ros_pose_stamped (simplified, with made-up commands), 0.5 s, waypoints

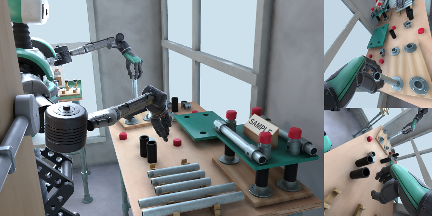R 478 -182 112, 36 1 -93, 0 100 1, 35, tips 15 22 124, 21 72 125, 4 72 125, -12 72 122, -27 74 109. L 507 455 201, 0 0 -100, -60 80 1, 21, tips 17 -30 124, 24 -64 125, 5 -66 125, -10 -40 61, -21 -39 55. Base. Camera 183 -1182 566, 27 91 -32, 96 -29 -3
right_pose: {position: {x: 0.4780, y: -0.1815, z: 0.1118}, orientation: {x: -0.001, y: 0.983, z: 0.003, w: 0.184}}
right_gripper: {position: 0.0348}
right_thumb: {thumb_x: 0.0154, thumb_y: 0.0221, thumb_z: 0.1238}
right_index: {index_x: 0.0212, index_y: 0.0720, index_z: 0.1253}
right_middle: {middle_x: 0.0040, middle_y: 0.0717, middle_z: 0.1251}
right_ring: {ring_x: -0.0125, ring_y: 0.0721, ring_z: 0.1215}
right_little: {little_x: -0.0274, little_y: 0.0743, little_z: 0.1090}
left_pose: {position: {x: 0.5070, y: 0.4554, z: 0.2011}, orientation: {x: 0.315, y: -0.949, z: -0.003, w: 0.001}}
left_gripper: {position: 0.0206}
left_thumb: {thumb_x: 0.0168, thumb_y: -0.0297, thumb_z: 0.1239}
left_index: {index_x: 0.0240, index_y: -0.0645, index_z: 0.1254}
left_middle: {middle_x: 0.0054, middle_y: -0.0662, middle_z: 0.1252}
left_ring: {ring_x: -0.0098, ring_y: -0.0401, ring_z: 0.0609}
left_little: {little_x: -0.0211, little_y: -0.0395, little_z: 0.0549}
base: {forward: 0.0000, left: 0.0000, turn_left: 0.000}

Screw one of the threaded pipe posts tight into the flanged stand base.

right_pose: {position: {x: 0.4673, y: -0.2917, z: 0.0921}, orientation: {x: 0.013, y: 1.000, z: -0.001, w: 0.021}}
right_gripper: {position: 0.0350}
right_thumb: {thumb_x: 0.0155, thumb_y: 0.0219, thumb_z: 0.1238}
right_index: {index_x: 0.0212, index_y: 0.0719, index_z: 0.1261}
right_middle: {middle_x: 0.0040, middle_y: 0.0723, middle_z: 0.1251}
right_ring: {ring_x: -0.0125, ring_y: 0.0720, ring_z: 0.1216}
right_little: {little_x: -0.0275, little_y: 0.0739, little_z: 0.1090}
left_pose: {position: {x: 0.5086, y: 0.4549, z: 0.2009}, orientation: {x: 0.376, y: -0.927, z: 0.000, w: 0.001}}
left_gripper: {position: 0.0297}
left_thumb: {thumb_x: 0.0159, thumb_y: -0.0250, thumb_z: 0.1242}
left_index: {index_x: 0.0240, index_y: -0.0685, index_z: 0.1254}
left_middle: {middle_x: 0.0054, middle_y: -0.0692, middle_z: 0.1252}
left_ring: {ring_x: -0.0098, ring_y: -0.0401, ring_z: 0.0617}
left_little: {little_x: -0.0201, little_y: -0.0395, little_z: 0.0548}
base: {forward: 0.0002, left: 0.0001, turn_left: 0.001}
